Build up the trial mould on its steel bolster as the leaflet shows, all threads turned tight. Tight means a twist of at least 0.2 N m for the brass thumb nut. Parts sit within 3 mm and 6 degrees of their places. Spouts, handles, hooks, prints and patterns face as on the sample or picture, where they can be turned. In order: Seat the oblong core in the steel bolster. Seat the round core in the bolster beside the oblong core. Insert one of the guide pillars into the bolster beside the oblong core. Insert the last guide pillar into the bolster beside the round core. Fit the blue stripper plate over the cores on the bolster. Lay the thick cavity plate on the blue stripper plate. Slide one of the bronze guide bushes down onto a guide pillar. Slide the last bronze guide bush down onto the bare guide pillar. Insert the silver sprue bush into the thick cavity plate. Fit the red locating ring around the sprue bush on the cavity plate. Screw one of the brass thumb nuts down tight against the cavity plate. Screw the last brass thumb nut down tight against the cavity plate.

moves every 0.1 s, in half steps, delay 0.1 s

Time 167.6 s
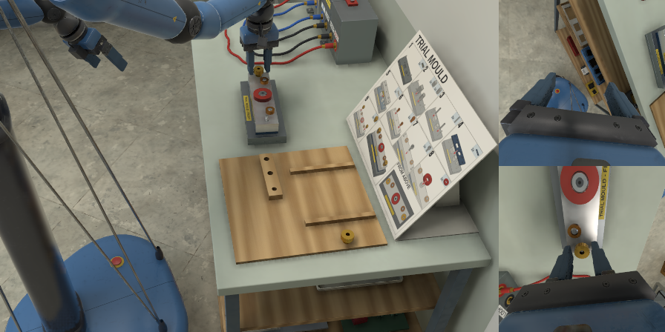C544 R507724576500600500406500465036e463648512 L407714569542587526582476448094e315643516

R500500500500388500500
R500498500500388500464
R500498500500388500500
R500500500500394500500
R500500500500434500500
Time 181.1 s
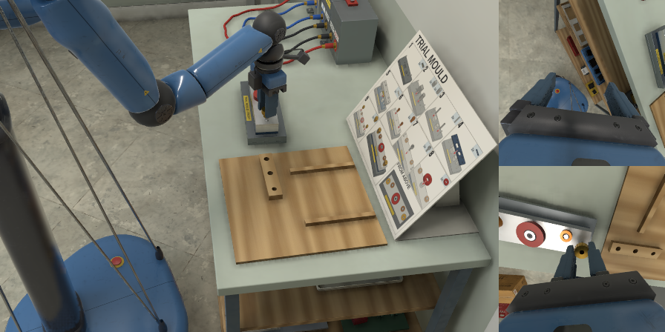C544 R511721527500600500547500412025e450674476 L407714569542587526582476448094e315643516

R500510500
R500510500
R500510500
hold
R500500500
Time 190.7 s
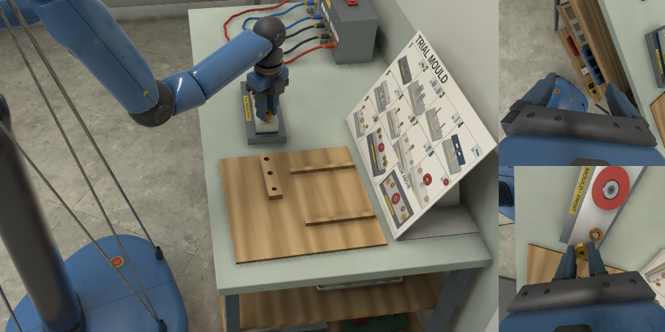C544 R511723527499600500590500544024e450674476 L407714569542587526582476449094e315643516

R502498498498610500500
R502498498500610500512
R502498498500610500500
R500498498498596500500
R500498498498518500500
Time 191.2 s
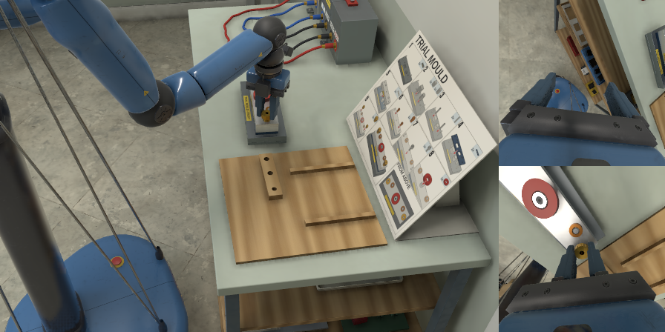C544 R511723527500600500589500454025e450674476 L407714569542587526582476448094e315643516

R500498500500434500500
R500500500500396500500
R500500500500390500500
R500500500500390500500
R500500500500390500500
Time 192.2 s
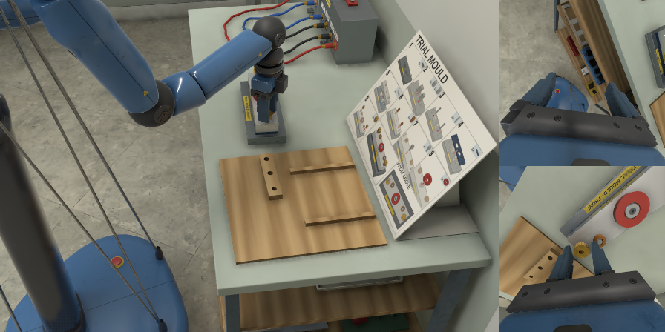C544 R511723527500600500532500595036e450674476 L407714569542587526582476448094e315643516

R500500500500390500500
R500500500500390500500
R500500500500390500500
R500498500500390500500
R498500500500390500500
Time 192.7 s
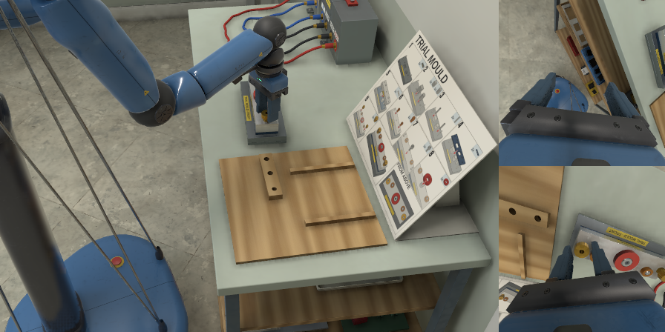C544 R511723527500600500434500575036e450674476 L407714569542587526582476448094e315643516

R500500500500390500500
R500500500500390500500
R500498500500390500500
R500500500500390500500
R500500500500390500500
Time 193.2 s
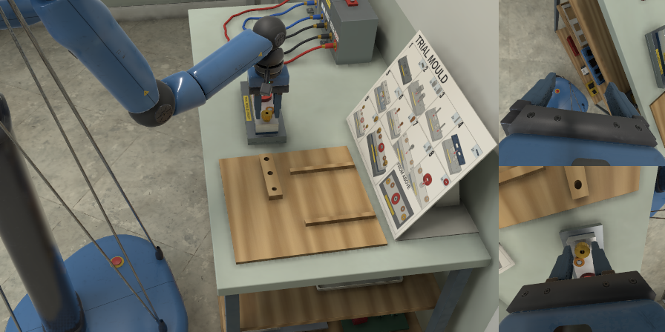C544 R511723527500600500402500480036e450674476 L407714569542587526582476448094e315643516

R500500500500390500500
R500500500500390500500
R500500500500390500500
R500498500500390500500
R500498500500390500464
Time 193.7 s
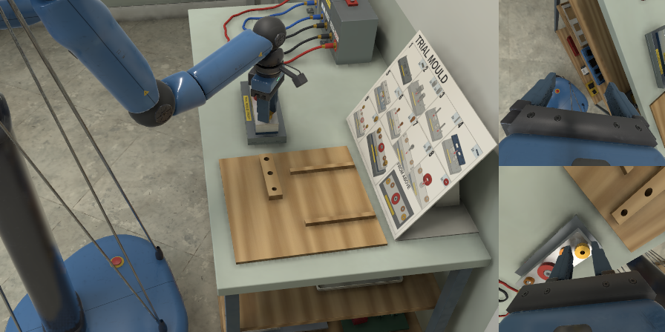C544 R511723527500600500468500405036e450674476 L407714569542587526582476448094e315643516

R500500500500390500500
R500500500500398500500
R500500500500436500500
hold
hold
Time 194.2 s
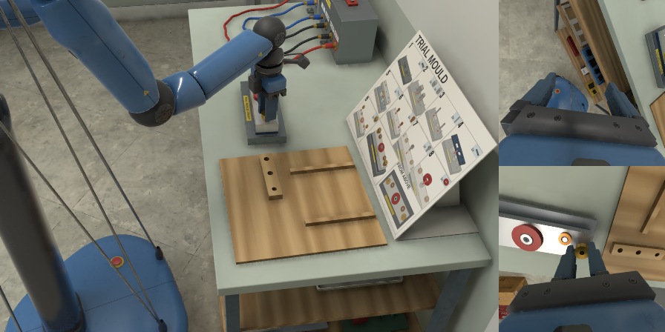C544 R511723527500600500546500411025e450674476 L407714569542587526582476448094e315643516

hold
hold
hold
R500500500500546500500
R500500500500592500500
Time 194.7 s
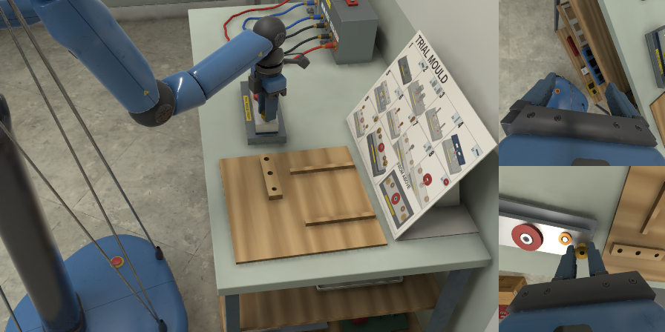C544 R511723527500600500542500409024e450674476 L407714569542587526582476448094e315643516

R498500500500608500500
R498500500500610500500
R498500500500610500500
R500500502500610500500
R500500502500610500500
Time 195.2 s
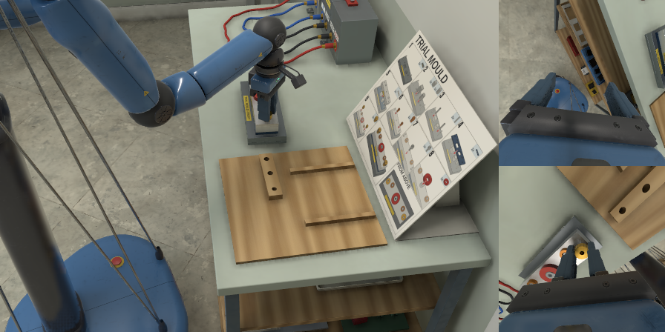C544 R511723526500600500444500417024e450674476 L407714569542587526582476448094e315643516

R500500502500610500500
R500500502500610500500
R500500502500610500500
R502498502500610500500
R502498502500610500500
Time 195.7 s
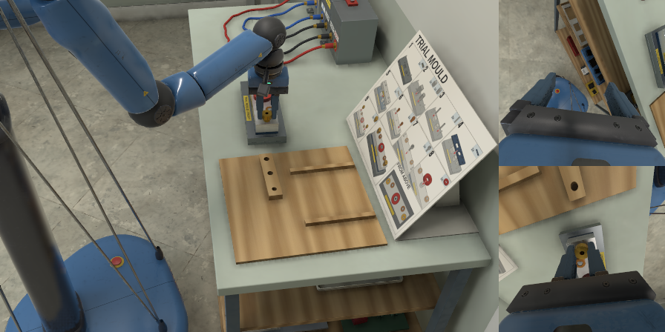C544 R511723526500600500400500507024e450674476 L407714569542587526582476448094e315643516

R502498502500610500500
R502498502500610500500
R502498502500610500500
R504498502500610500500
R504498502500610500500
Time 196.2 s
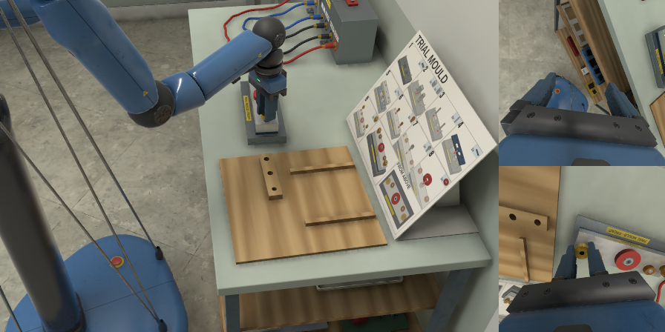C544 R511723526500600500456500590024e450674476 L407714569542587526582476448094e315643516

R504498502500610500500
R504498500500610500500
R504498500498610500500
R504498500498610500500
R504498500498610500500
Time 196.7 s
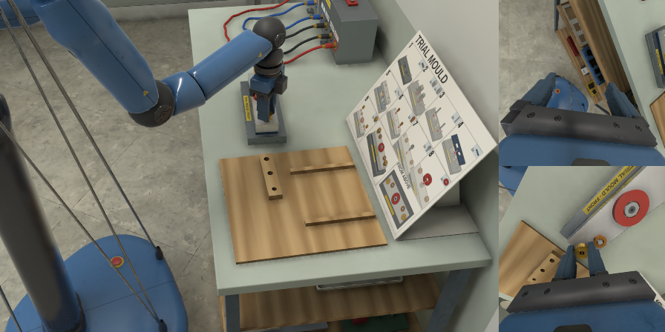C544 R511723527499600500555500583024e450674476 L407714569542587526582476449094e315643516

R504498498498610500500
R502498498498610500500
R502498498498612500500
R502498498498612500512
R502498498498610500500
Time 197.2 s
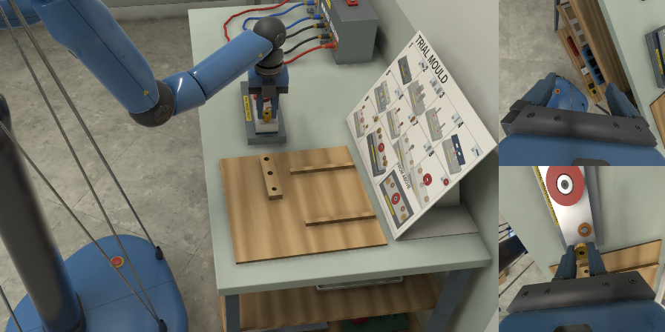C544 R511723527500600500600501493024e450674476 L407714569542587526582476449094e315643516

R500498498498594500500
R500498498500516500500
R500500500500434500500
R500500500500398500500
R500500502500390500500
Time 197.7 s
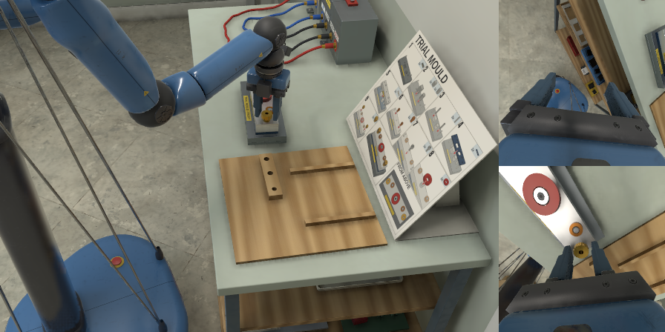C544 R511723527500600500598500479036e450674476 L407714569542587526582476448094e315643516

R500500500500390500500
R500500500500390500500
R498500500500390500500
R498500500500390500500
R500498500500390500500
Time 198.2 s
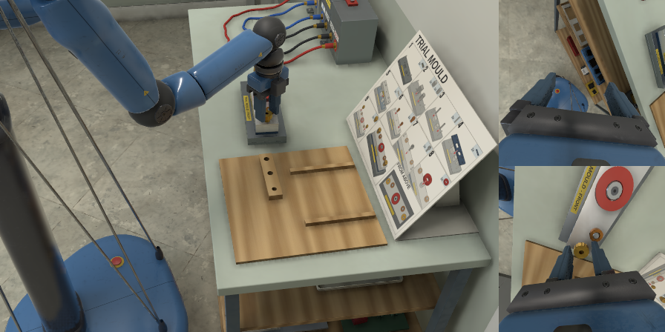C544 R511723527500600500567500574036e450674476 L407714569542587526582476448094e315643516

R500498500500390500500
R500500500500390500500
R500500500500390500500
R500500500500390500500
R500500500500390500500
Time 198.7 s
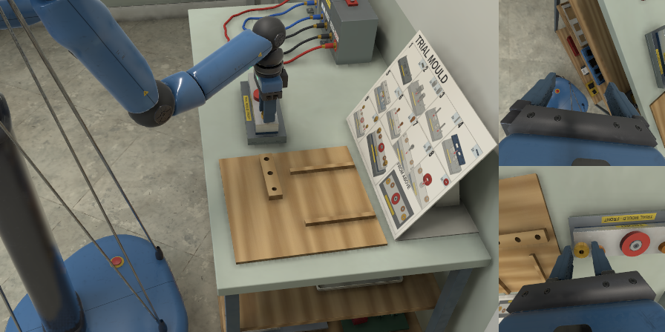C544 R511723527500600500470500595036e450674476 L407714569542587526582476448094e315643516

R500500500500390500500
R500500500500390500500
R500500500500390500500
R500500500500390500500
R500500500500390500500
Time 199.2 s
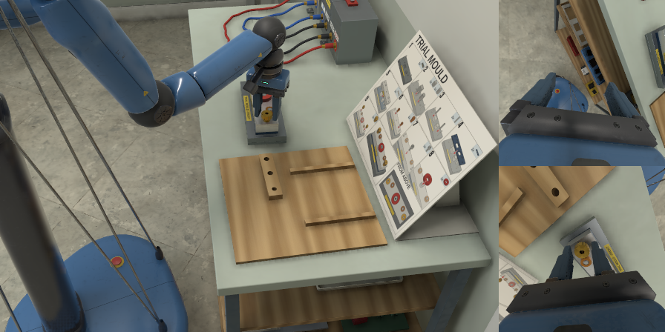C544 R511723527500600500402500521036e450674476 L407714569542587526582476448094e315643516

R500500500500390500500
R500498500500390500500
R500498500500390500500
R500500500500390500500
R500500500500390500500
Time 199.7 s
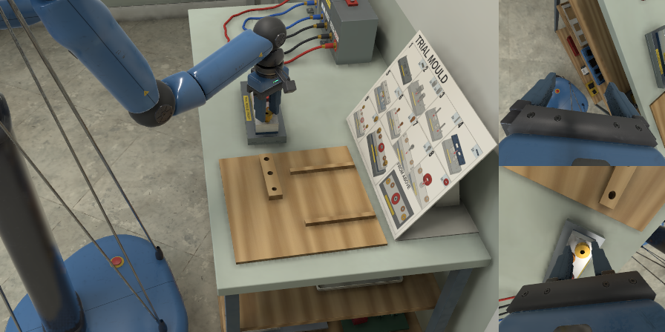C544 R511723527500600500433500426036e450674476 L407714569542587526582476448094e315643516

R500500500500390500500
R500500500500390500464
R500500500500390500500
R500500500500398500500
R500500500500436500500
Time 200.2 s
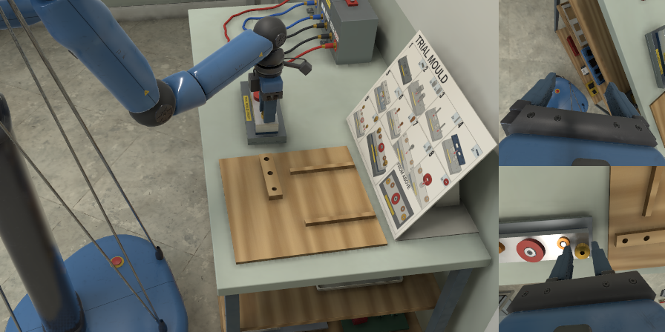C544 R511723527500600500529500404036e450674476 L407714569542587526582476448094e315643516

hold
hold
hold
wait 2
R500498500502546500500
R500498500500592500500
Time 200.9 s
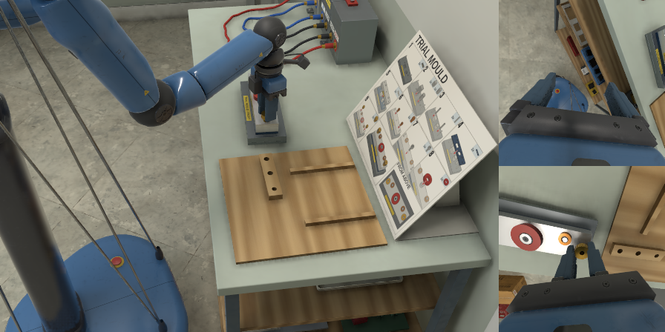C544 R511724527500600499546500411024e450674476 L407714569542587526582476448094e315643516

R498498500500608500500
R498498500500610500500
R500498500500610500500
R500498502500610500500
R500498502500610500500
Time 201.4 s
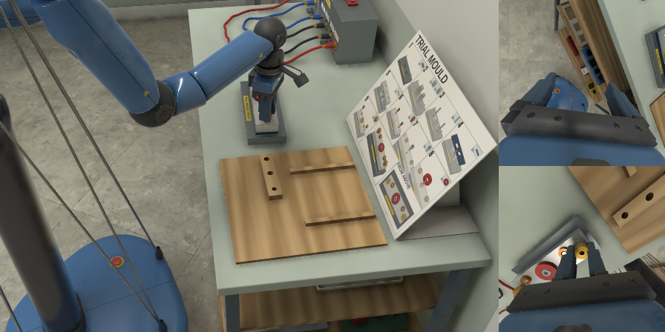C544 R511724526500600500444500417024e450674476 L407714569542587526582476448094e315643516

R500498502500610500500
R500498502500610500500
R500498502500610500500
R502498502500610500500
R502498502498610500500
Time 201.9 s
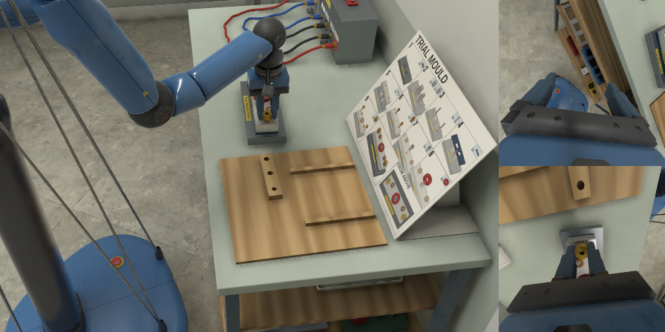C544 R511724526500600500400500496024e450674476 L407714569542587526582476448094e315643516

R502498502500612500500
R502498502500610500500
R502498502500610500500
R504498502500610500500
R504498502500610500500
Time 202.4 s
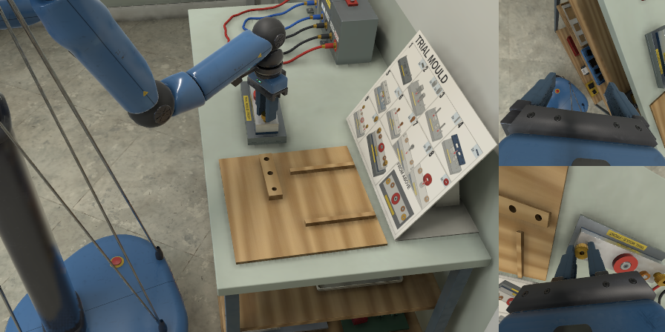C544 R511724526500600500447500585024e450674476 L407714569542587526582476448094e315643516

R504498502500610500500
R504498500500610498500
R504498500500610498500
R504498500500610500500
R504498500500612500500
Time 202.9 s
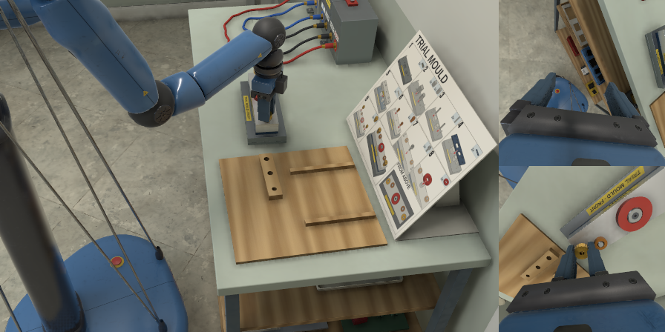C544 R511724527499600500555500583024e450674476 L407714569542587526582476449094e315643516

R504498498498612500500
R502498498498610500500
R502498498498610500500
R502496498498610500512
R502496498498610500500
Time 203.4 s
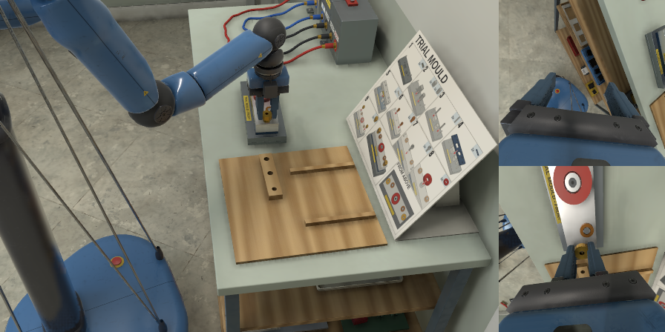C544 R511724527500600500600500504024e450674476 L407714569542587526582476449094e315643516

R500496498498594500500
R500498498500516500500
R500500500500432500500
R500500500500396500500
R500500500500388500500
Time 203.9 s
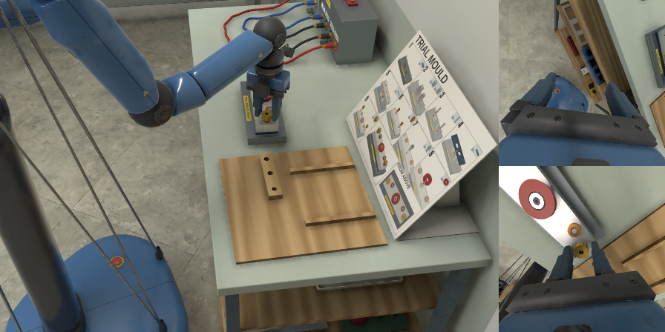C544 R511723527500600500595500469036e450674476 L407714569542587526582476448094e315643516

R500500500500386500500
R500500500500388500500
R498500500500388500500
R498500500500388500500
R500500500500388500500
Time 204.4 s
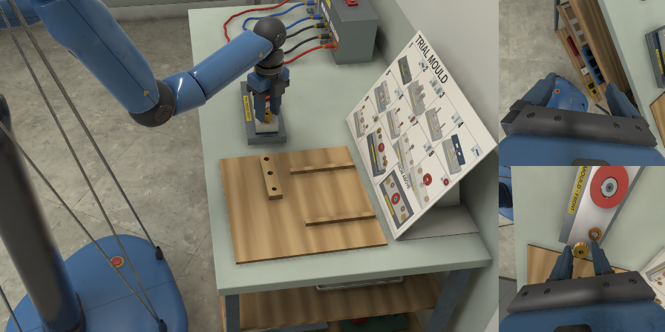C544 R511724527500600500573500568036e450674476 L407714569542587526582476448094e315643516

R500500500500386500500
R500500500500386500500
R500500500500388500500
R500498500500388500500
R500498500500388500500
